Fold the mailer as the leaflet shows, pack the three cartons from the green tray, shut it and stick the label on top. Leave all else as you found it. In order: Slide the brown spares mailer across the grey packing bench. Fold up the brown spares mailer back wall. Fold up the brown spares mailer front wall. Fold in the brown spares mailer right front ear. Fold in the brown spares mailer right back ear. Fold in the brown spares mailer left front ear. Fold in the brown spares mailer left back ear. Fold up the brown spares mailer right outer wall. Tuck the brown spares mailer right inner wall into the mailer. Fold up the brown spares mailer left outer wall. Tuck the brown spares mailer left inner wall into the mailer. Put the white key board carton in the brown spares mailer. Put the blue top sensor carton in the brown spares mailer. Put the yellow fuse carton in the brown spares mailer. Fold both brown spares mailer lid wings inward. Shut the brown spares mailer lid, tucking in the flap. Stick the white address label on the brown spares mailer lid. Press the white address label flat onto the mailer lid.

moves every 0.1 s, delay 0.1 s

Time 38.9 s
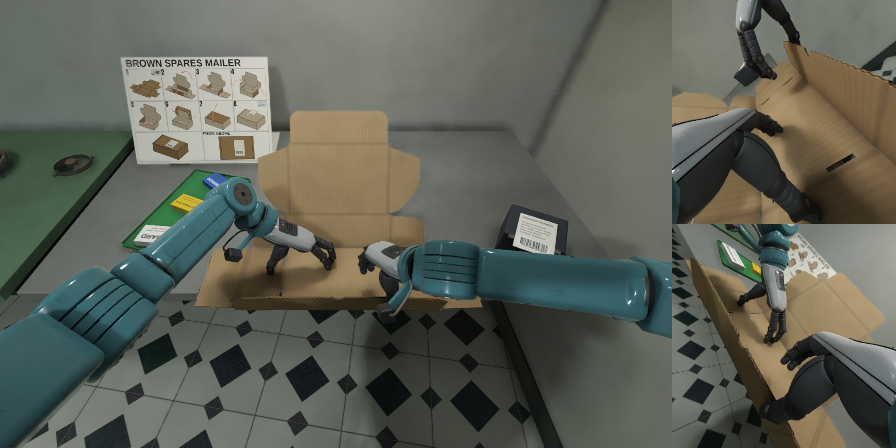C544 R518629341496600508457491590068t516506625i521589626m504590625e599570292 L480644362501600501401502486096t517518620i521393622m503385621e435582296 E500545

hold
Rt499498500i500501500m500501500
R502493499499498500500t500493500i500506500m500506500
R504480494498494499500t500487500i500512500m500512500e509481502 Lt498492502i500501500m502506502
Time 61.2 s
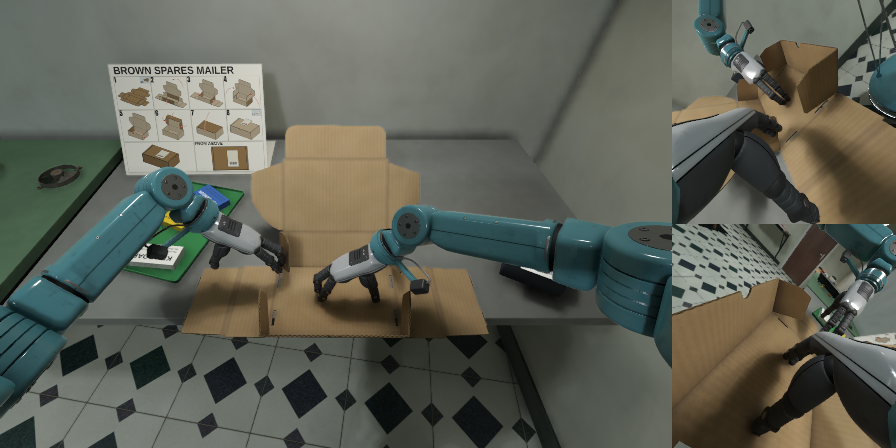C544 R505643344498600501400498504094t515492624i521602626m506601625e579568302 L450634356495600506400495499096t515518620i521389622m504388622e412584288 E500545

L482502506493500500500
hold
hold
hold
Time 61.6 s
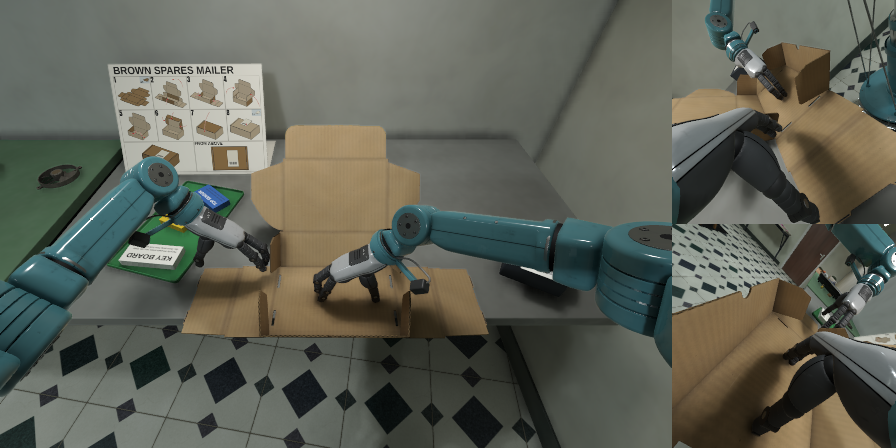C544 R505643344498600501400498504094t515492624i521602626m506601625e579568302 L446634357495600500400495500096t515518620i521389622m504388623e414581291 E500545

hold
hold
L496484507500500497500t500495503i500506503m500506503
L493466511500500495500t500490504i500511504m500511502
L500455513t500488503i500513503m500513501
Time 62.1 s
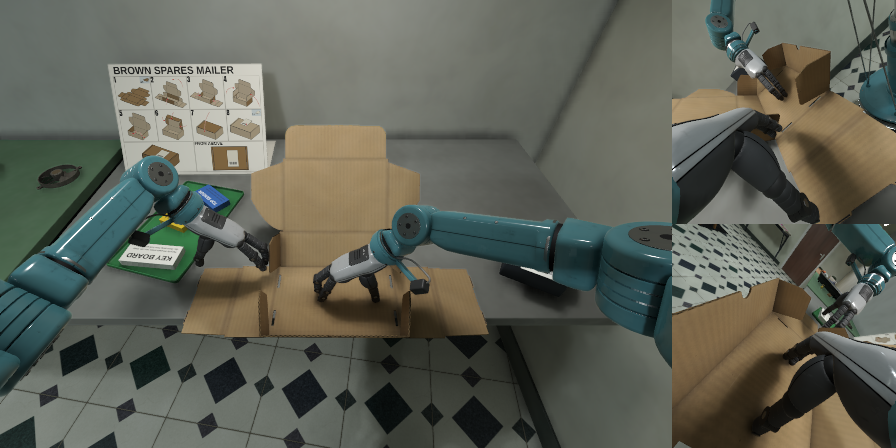C544 R505643344498600501400498504094t515492624i521602626m506601625e579568302 L445629358497600500400497500096t515515622i521392623m504391625e413578293 E500545

L511458511t500489502i500510501m500512500
L522472509499501500500i500509500m500512500
L528489505499502500500t500499500i500512500m500513500
L531499503i500512500m500512500
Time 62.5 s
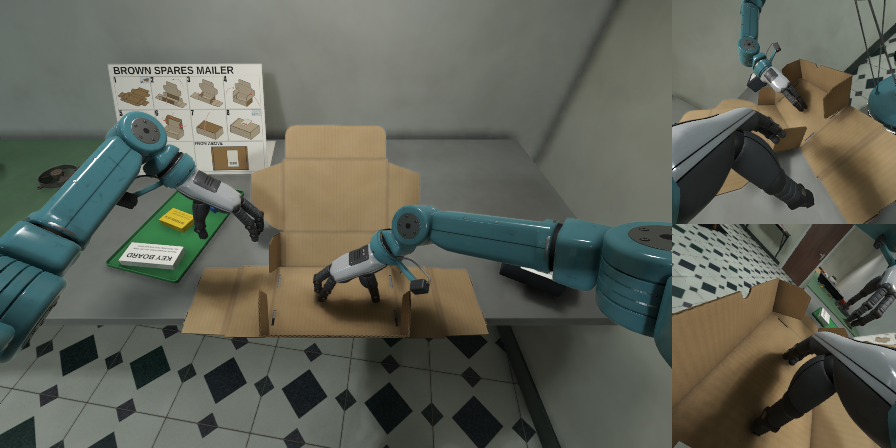C544 R505643344498600501400498504094t515492624i521602626m506601625e579568302 L450615362499600500400499501081t515503624i521407625m504408625e417572297 E500545

L531502503500502500500t500496500i500512500m500512500
L529504502t500490500i500512500m500512500
L524506502500501499500t500487500i500512500m500512500
L514509501t500488500i500507500m500505500
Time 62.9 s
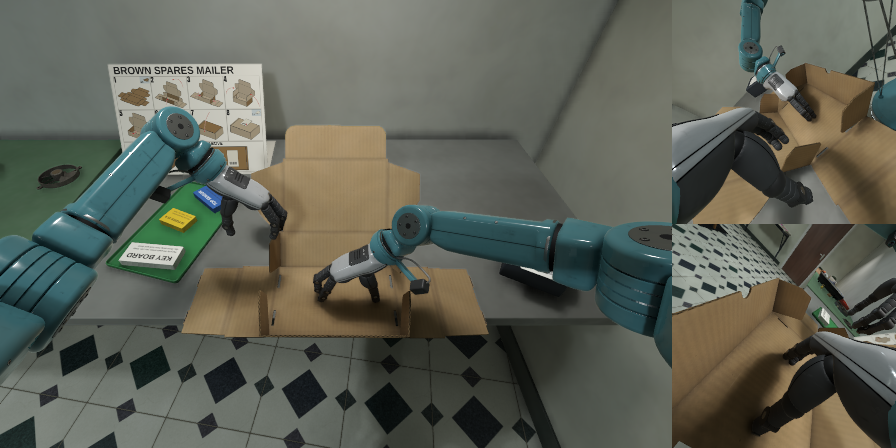C544 R505643344498600501400498504094t515492624i521602626m506601625e579568302 L463615362499600500400499503059t515497624i521423625m504423625e423573299 E500545

L505511501500501500500t500488500i500505500m500504500
L500513501t500488500i500503500m500503500
L500513502500500500500t500489500
L500513502t500499500i500503500m500501500
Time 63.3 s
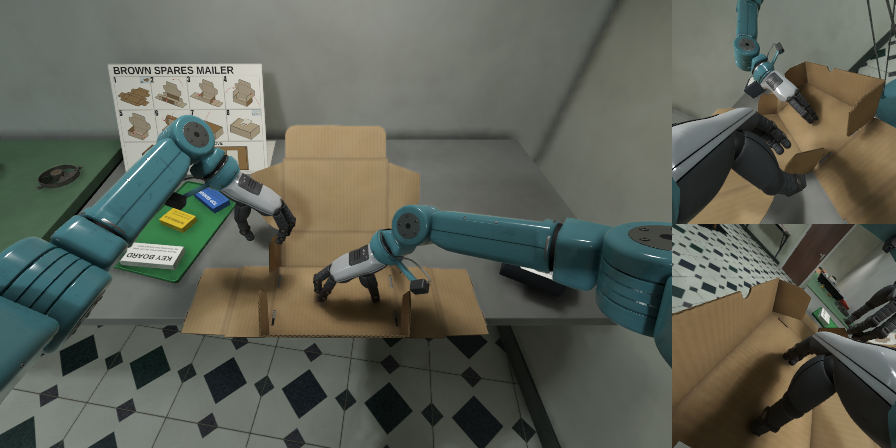C544 R505643344498600501400498504094t515492624i521602626m506601625e579568302 L465619362499600500400499504040t515484624i521429625m504429625e425574299 E500545

L500513501t500496499i500505499m500503500
L500513501t500496500i501500500m500500501
L500513501t500496500i500501500m499500500
L500513502t500499500i500497500m500499500
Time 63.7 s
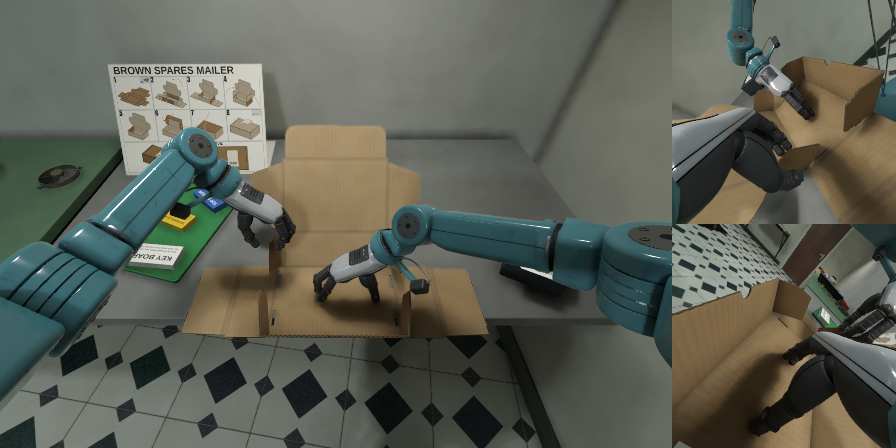C544 R505643344498600501400498504094t515492624i521602626m506601625e579568302 L465624362500600500400500504031t515478624i521433625m504431625e426575299 E500545

L500512501t500499500
L500508501
hold
L500501502
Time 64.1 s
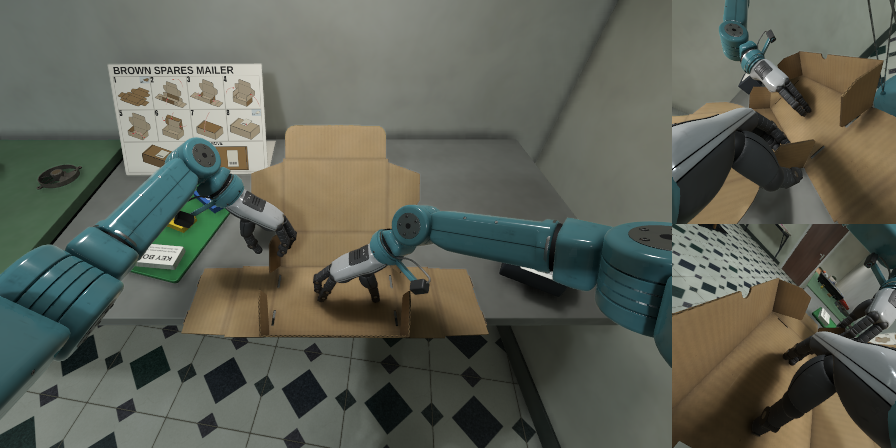C544 R505643344498600501400498504094t515492624i521602626m506601625e579568302 L465628362500600500400500504031t515476624i521430625m504431625e427576298 E500545

hold
hold
Lt500496500i500503500m500505500
hold
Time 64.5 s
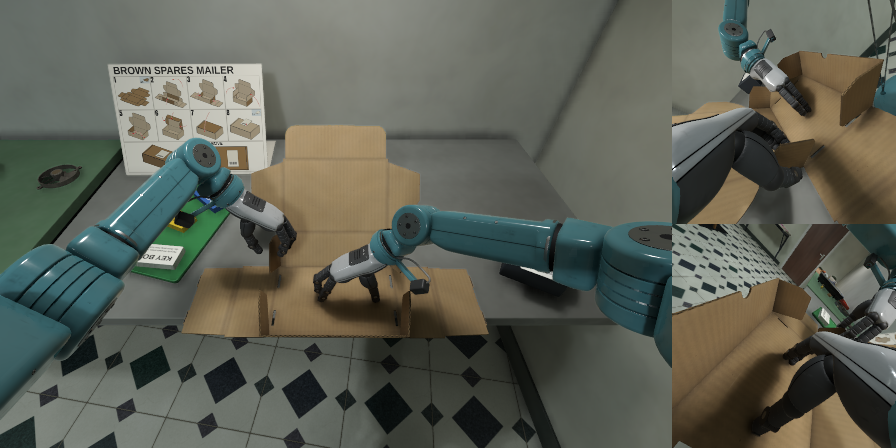C544 R505643344498600501400498504094t515492624i521602626m506601625e579568302 L465628362500600500400500504030t515476624i521430625m504431625e427576298 E500545

Lt500496500i500503500m500505500
Lt500496500i500503500m500505500
Lt500496500i500503500m500505500
Li500503500m500505500
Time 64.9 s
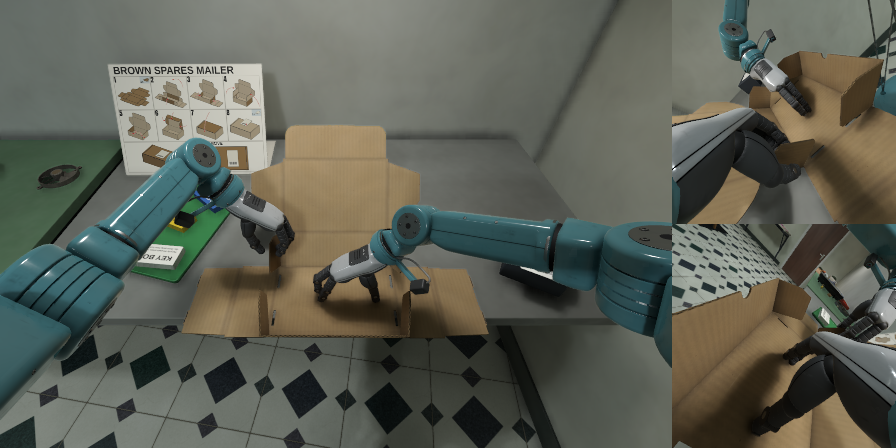C544 R505643344498600501400498504094t515492624i521602626m506601625e579568302 L465628362500600500400500504018t516470624i521435625m504438625e427576298 E500545

Lt500497500i500504500m500505500
Lt499496500m500505500
Li500504500m500505500
Lt500496500i500504500m500505500
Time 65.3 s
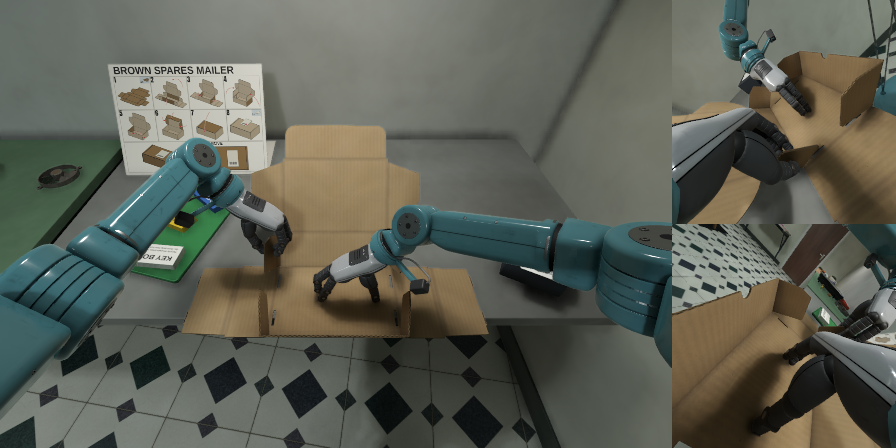C544 R505643344498600501400498504094t515492624i521602626m506601625e579568302 L465628362500600500400500504009t515466624i521439625m504444626e427576298 E500545

Lt500496500i500504500m500505499
Lt500496500i500504500m500501499
Lt500501500i500504500
Li500504500
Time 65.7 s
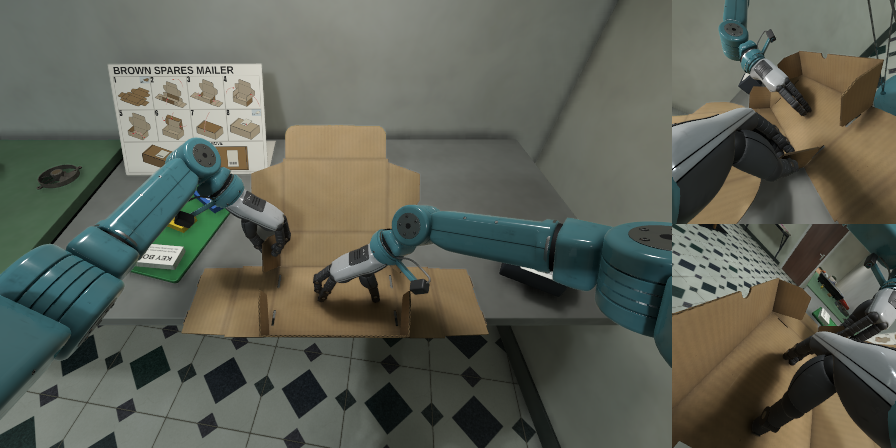C544 R505643344498600501400498504094t515492624i521602626m506601625e579568302 L465628362500600500400500504004t515464625i521444625m504445626e427576298 E500545

Li500504501
Li500504500
Lt501494498i500502498
Lt501489497i500504497m500503499
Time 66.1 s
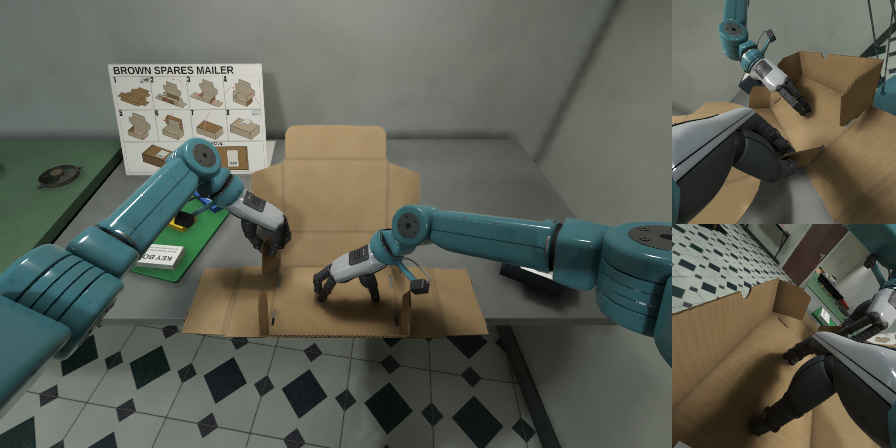C544 R505643344498600501400498504094t515492624i521602626m506601625e579568302 L465628362500600500400500504003t515465624i521449625m504446625e427576298 E500545

Lt501486496i499505497m500505498
hold
Lt501490497i499506497m500506497
hold
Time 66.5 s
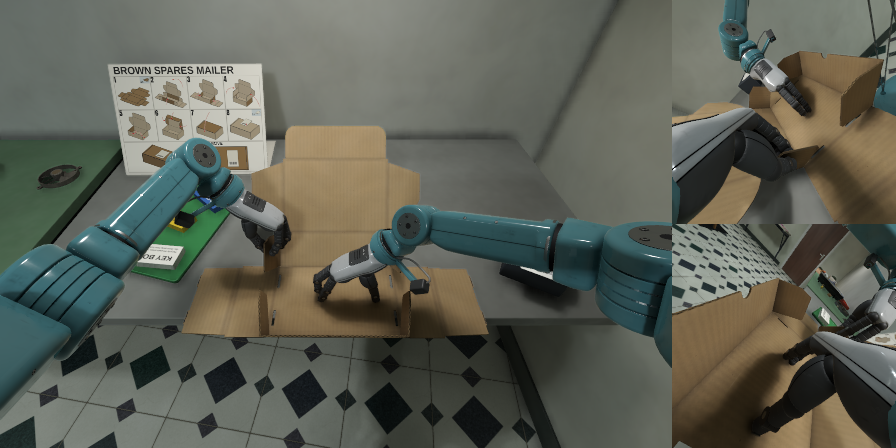C544 R505643344498600501400498504094t515492624i521602626m506601625e579568302 L465628362500600500400500504000t515461624i520448624m504446625e427576298 E500545

L500500501
Li500506498
L500500501
hold
L501501500500499500500
L502501498501498500500
L502503495501497500500e487510491
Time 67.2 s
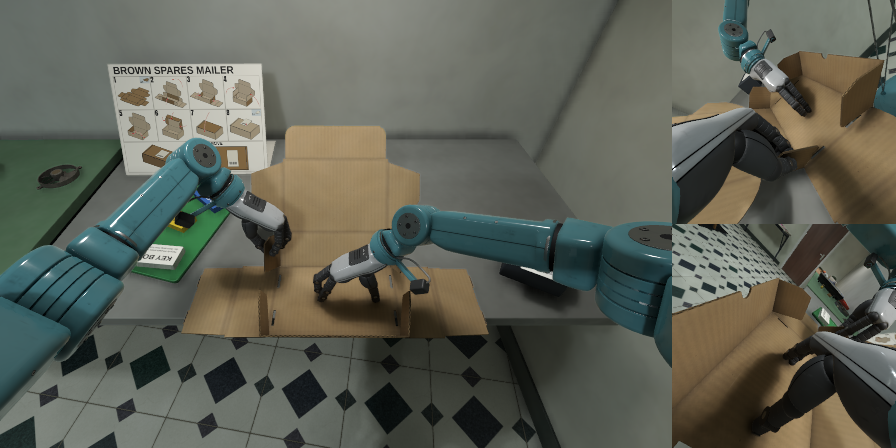C544 R505643344498600501400498504094t515492624i521602626m506601625e579568302 L466628362500600500400500503000t515461624i521448624m504446625e426577297 E500545

L502505491502495500500
L504506489502493499500
L504507487502493499500
L505508488502492499500
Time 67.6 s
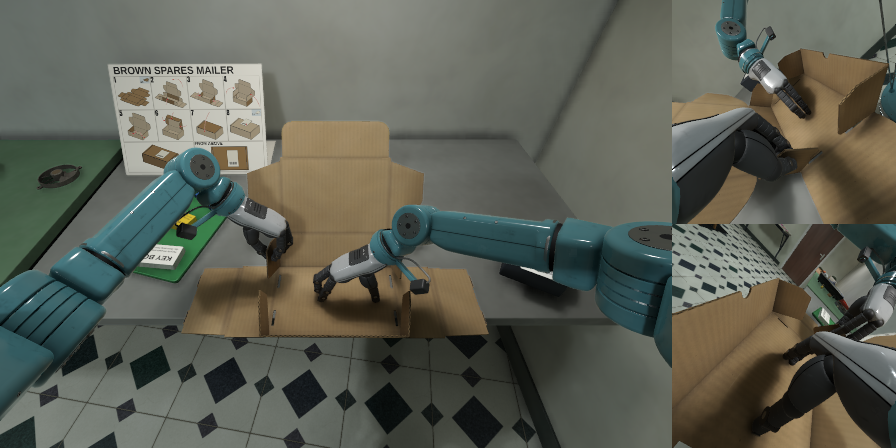C544 R505643344498600501400498504094t515492624i521602626m506601625e579568302 L467629358500600503400500497000t515461624i521448624m504446625e421582293 E500545

L506511490501490499500
L507513491501489499500
L507514492500488500500
L507516493500487500500
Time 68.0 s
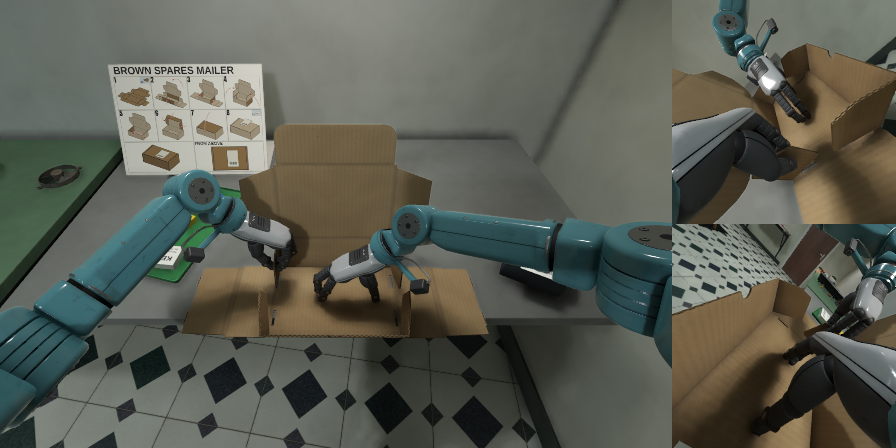C544 R505643344498600501400498504094t515492624i521602626m506601625e579568302 L470632354500600507401502484000t515461624i521448624m504447624e416589286 E500545

L507516496499486499500
L507516499498486499500
L507517502496485499500m501502500
L507521503495485500500
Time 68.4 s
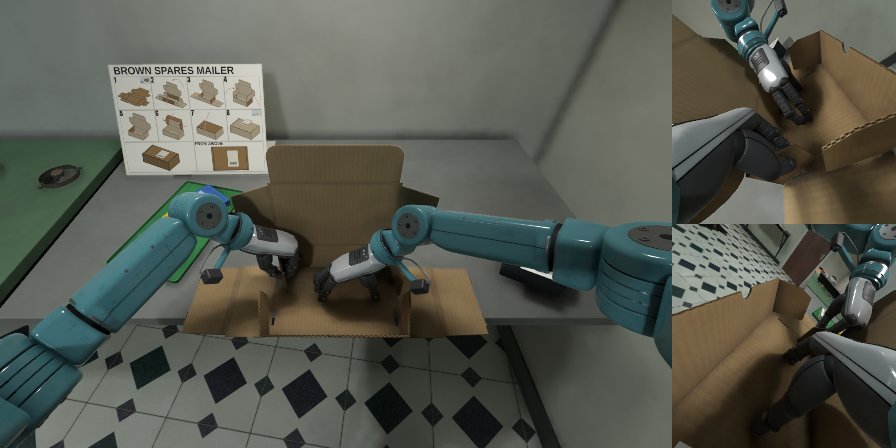C544 R505643344498600501400498504094t515492624i521602626m505601625e579568302 L474635352500600507407503463000t515461624i521448624m504448623e416594282 E500545

L507525504494485500500t502489496
L505528502494487501500
L503527501496492501500
L501528499497496501500
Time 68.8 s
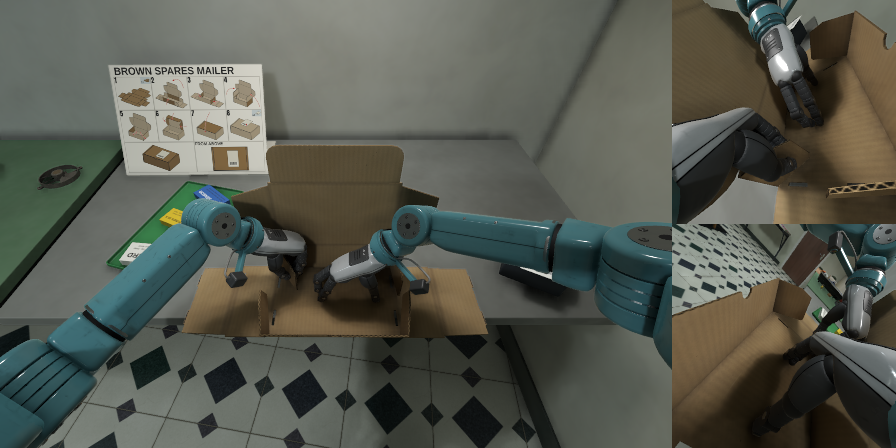C544 R505643344498600501400498504094t515492624i521602626m505601625e579568302 L477638355501600503416502445000t515461623i521448624m505448624e419596282 E500545

L499531497497498502500
L499526498
L498521498498500501500
hold
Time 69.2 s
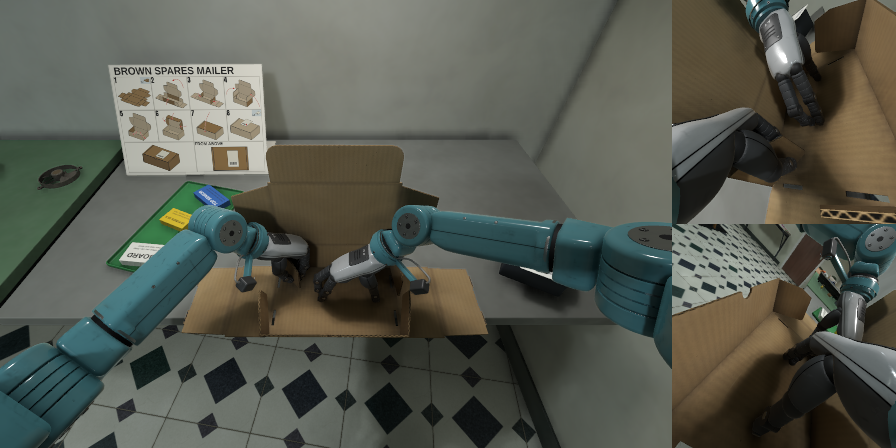C544 R505643344498600501400498504094t515492624i521602626m505601625e579568303 L477641355501600502418502443000t515461623i521448624m505449624e420597281 E500545

hold
R504499500i500502499m499504500 L498521497
R504484499t501496499i500504499m499505500
R504467498499502500500t501495498i500505498m500504499
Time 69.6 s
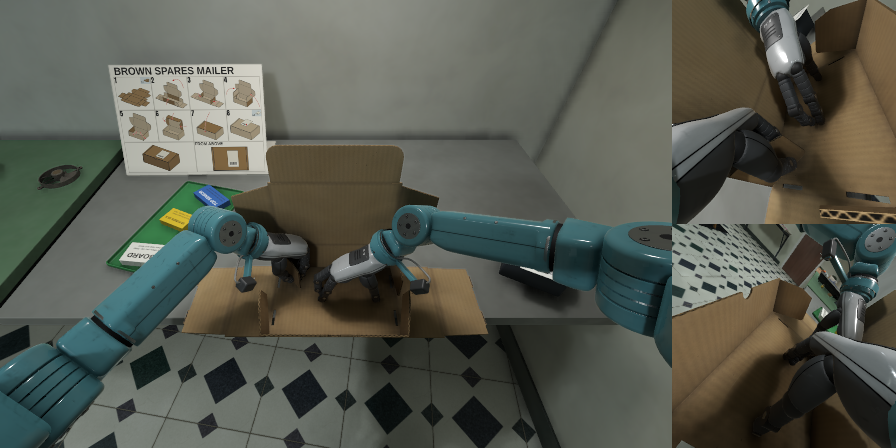C544 R506642343499600501400499504096t515491624i521601626m504604625e581566302 L477641355502600502418503443000t515461623i521448624m505449623e420597281 E500545

R505457495500505501500t500496499i500506498m500503500e523468501
R509454492500508502500m500502500e529465497
R512455490499510503500e531466493
R521466491499514503500e535470487
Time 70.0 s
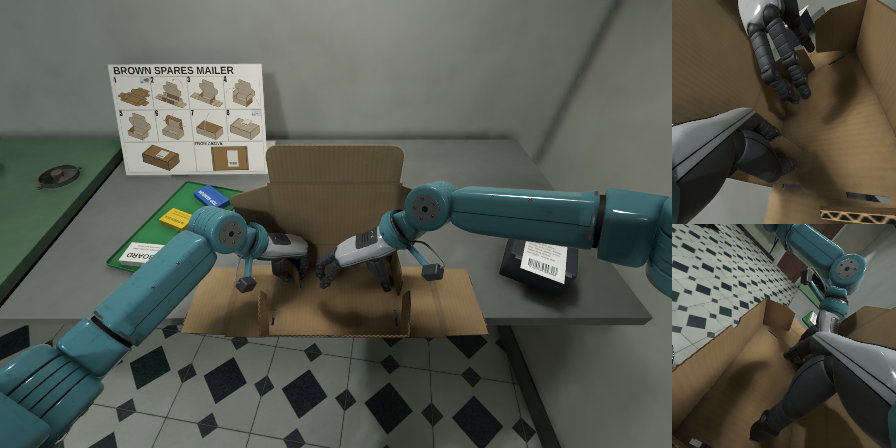C544 R509624341497600501401497512096t515486623i521606624m504608625e592553301 L477641355502600502418503443000t515461623i521448624m505449623e420597281 E500545

R531479493500519502500
R540490494500522501500
R544495495499524500500
R545498496499526500500
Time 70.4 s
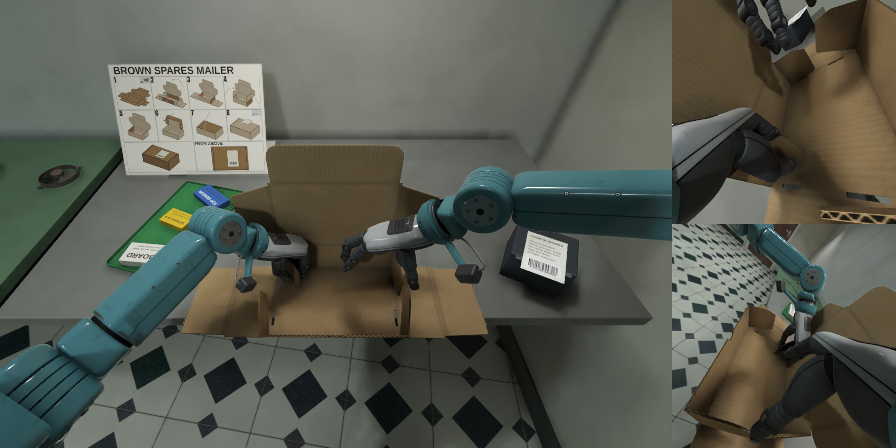C544 R523615337495600503408494539096t515486623i521607624m504608625e608543293 L477641355502600502418503443000t515461623i521448624m505449623e420597281 E500545

R544499497499526500500
R543499498499526500500
R541501498499526500500
R537512496501528501500
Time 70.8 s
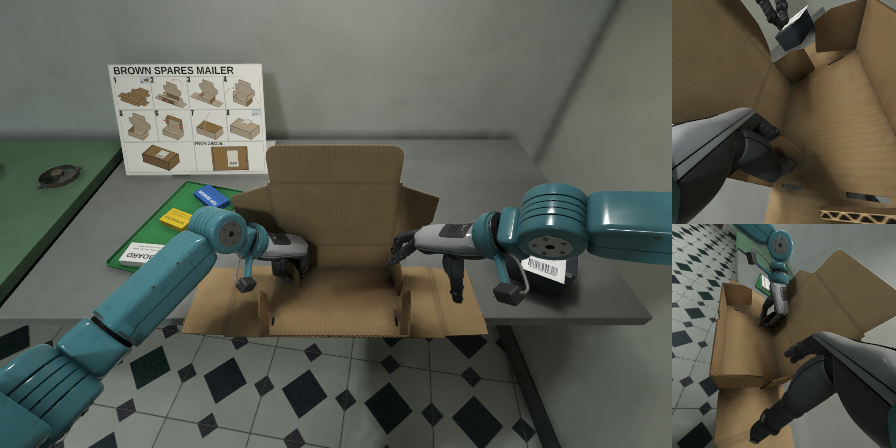C544 R539614335496600504425495566096t515486623i521607624m504608625e618544283 L477641355502600502418503443000t515461623i521448624m505449623e420597281 E500545

R532524493503529502500
R529532492505530502500
R526536492506530502500
R522537491507529502500e501527488
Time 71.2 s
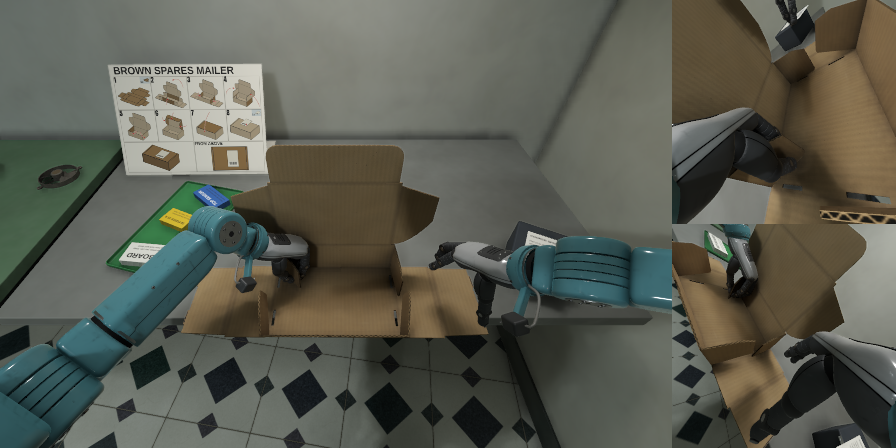C544 R555624332497599510463489592096t515486623i521607624m504608625e625555270 L477641355502600502418503443000t515461623i521448624m505449623e420597281 E500545

R517536487510527502500e497528492
R504534474516521502500
R491532461521514501500
R484529455524511500500
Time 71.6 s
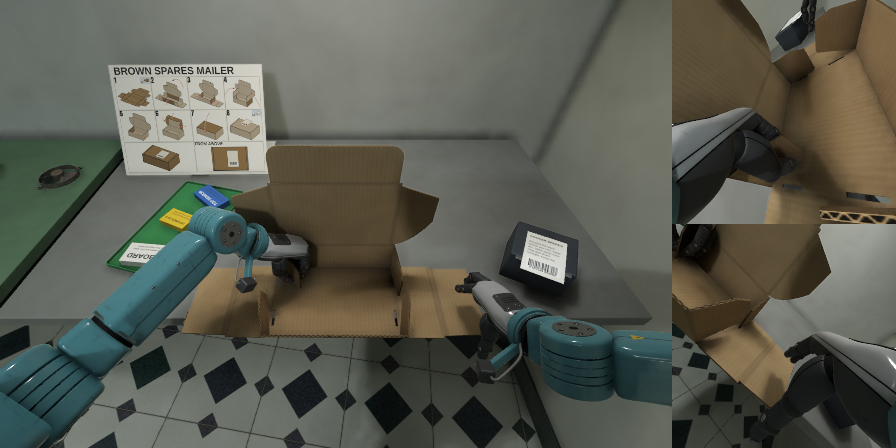C544 R560638323500596528497472596096t515486623i521607624m504608625e623570265 L477641355502600502418502443000t515461623i521448624m505449623e420597280 E500545

R482529456525510499500e470558491
R480534466524508498500e461559494
R477540479523506498500e453556494
R475545492522503498500e446551493
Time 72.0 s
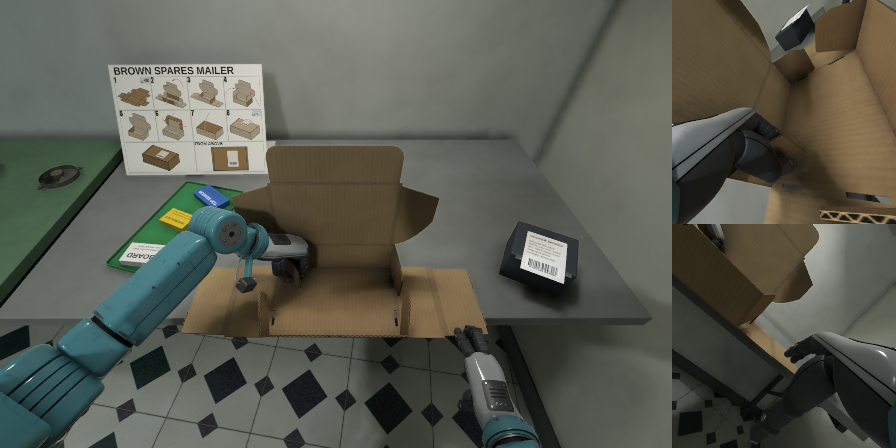C544 R553651308506581559508441580096t515486623i521607624m504608625e608593262 L477641355501600502418503443000t515461623i521448624m505449623e420597281 E500545

R474545500520501497500e444544492
R482531503512500498500e461527494
R493513503504500499500
hold
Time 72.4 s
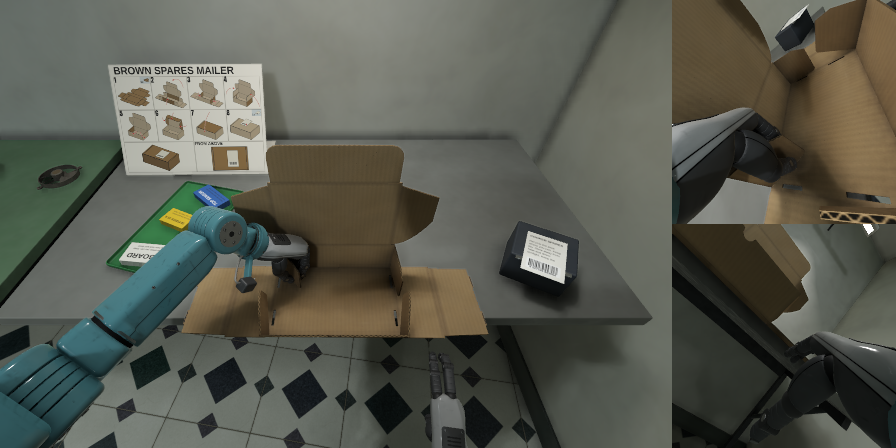C544 R544664308509564576508423563096t515486623i521607624m504608625e592606259 L477641354502600502418502443000t515461623i521448624m505449624e420597280 E500545

hold
hold
R501503516t500502501i500498501m500498501
R501504530
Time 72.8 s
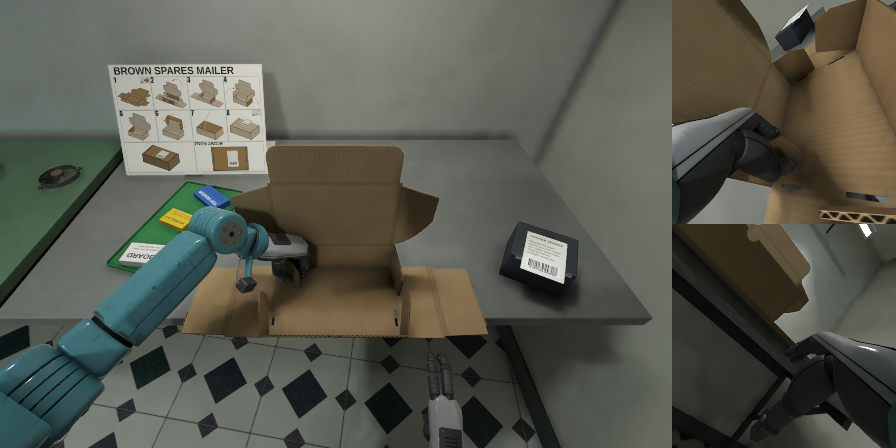C544 R544665308509564576508423564096t515486623i521607624m504608625e592606260 L477641355501600502418502443000t515461623i521448624m505449624e420597281 E500545

R502498532500498501500t500501500
R504490524500495503500
R505479512500491507500
R504470505500488510500e533474509
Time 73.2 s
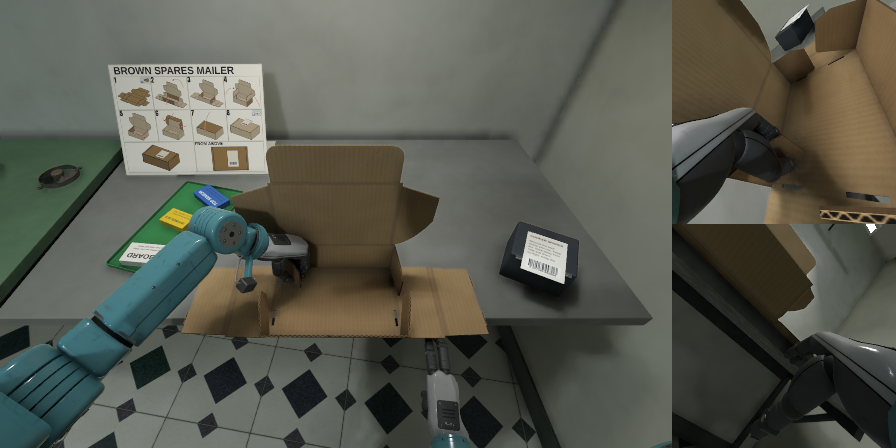C544 R545664318506564576508423564096t515488623i521605624m504605626e594603263 L477641355501600502418502443000t515461623i521448624m505449624e420597281 E500545

R502466501500485511500m500503499
R499464501499484511500m500505498
R498464501499485510500m500506498
R500465503500487508500i500503499
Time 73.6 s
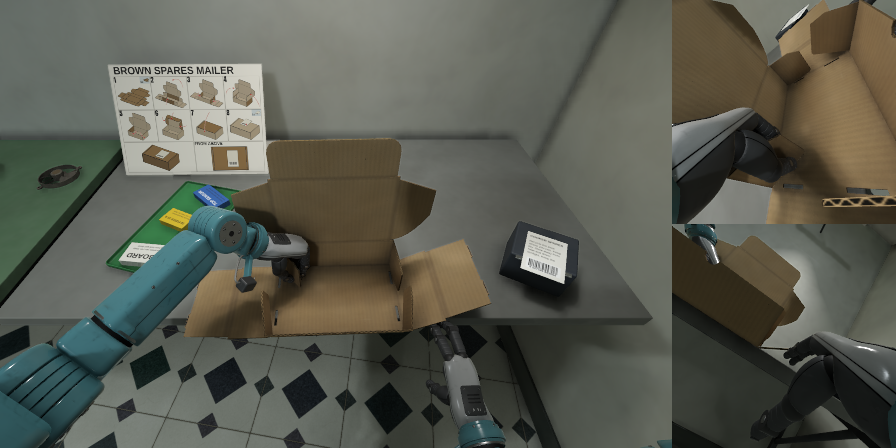C544 R545648319478564574506426567096t515488623i521602625m504606625e610589266 L477642354501600502418502443000t515461623i521448624m505449624e420597280 E500545

R502466503500490505500m500500501e523471500
R501466503500494503500i501505498e519474500
R491467505499499503500m500498500e508486503
R481470506499504504500i502504499m500499500e498498507
